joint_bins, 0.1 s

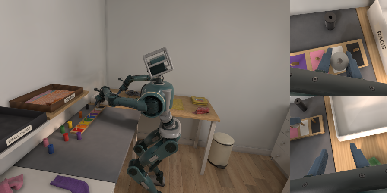R joints 101 83 -98 129 66 -67 -130, 449 -330 143, 58 1 -81, 1 -100 0, 52. L joints 83 -14 -89 48 60 -61 -136, 611 -169 76, 52 -23 -82, -41 -91 0, 30. Torso joints 280. Base. Camera -22 1230 732, 11 -93 -35, -99 -14 6

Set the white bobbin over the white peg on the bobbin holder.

128 128 128 128 128 128 128 122 128 123 130 117 130 130 121 65 128 128 128 128
